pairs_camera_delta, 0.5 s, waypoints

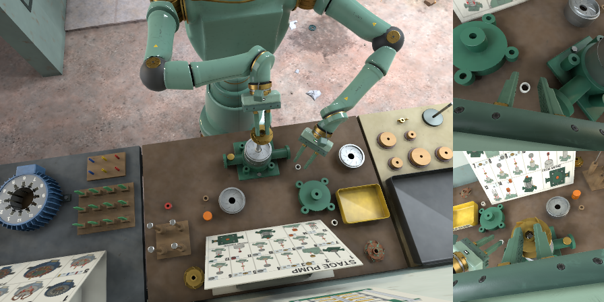R 113 -62 899, 10 91 40, -99 12 -2, 19. L 280 42 1070, -41 79 47, -80 -55 23, 33. Base. Camera 1078, -2 -36 -93

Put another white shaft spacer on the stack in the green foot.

R: position x=+1 y=+27 z=+69 grip=-19 | L: position x=+0 y=+0 z=+0 | base forward=+0 left=+0 turn_left=+0.0
